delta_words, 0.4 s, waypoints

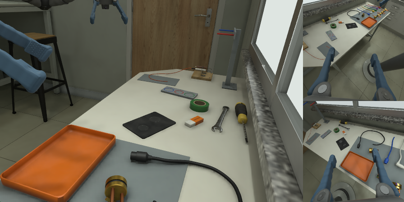R -178 106 357, 73 62 27, 31 5 -95, 124. L -173 85 993, 25 61 -76, -96 2 -30, 124. Camera 318, 2 41 91, 100 -5 0

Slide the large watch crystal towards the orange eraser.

R right 15 down 12 away 18 close 40
